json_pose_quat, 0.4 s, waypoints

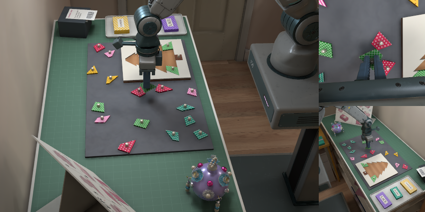R 545 65 69, 0 0 -100, -3 -100 0, 8. Camera 600 1120 924, -7 -74 -67, -100 7 3
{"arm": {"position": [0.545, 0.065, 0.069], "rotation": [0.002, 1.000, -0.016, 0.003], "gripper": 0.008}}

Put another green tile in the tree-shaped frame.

{"arm": {"position": [0.486, -0.042, 0.068], "rotation": [0.003, 0.957, 0.290, -0.004], "gripper": 0.006}}
